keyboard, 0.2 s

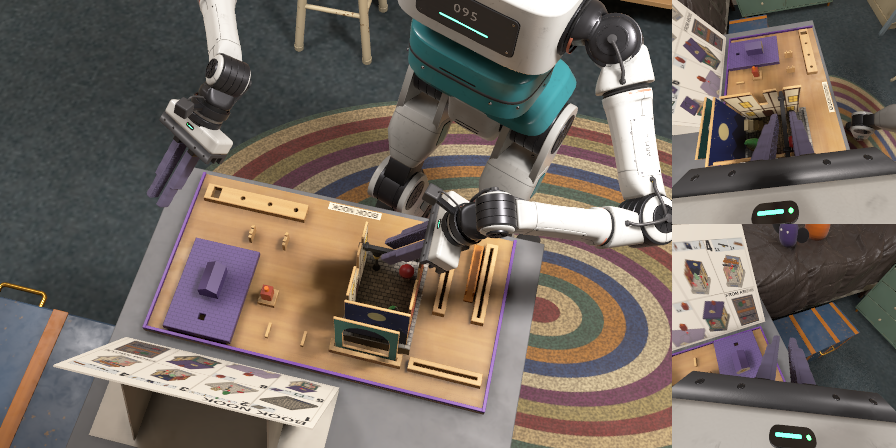R -344 1337 784, -53 67 -52, -69 0 72, 18. L 74 1394 698, -60 79 15, 24 0 97, 21. Base. Camera 1550, -2 88 48, 100 2 0

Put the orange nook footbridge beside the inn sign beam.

L> d10 r26 s1 q3
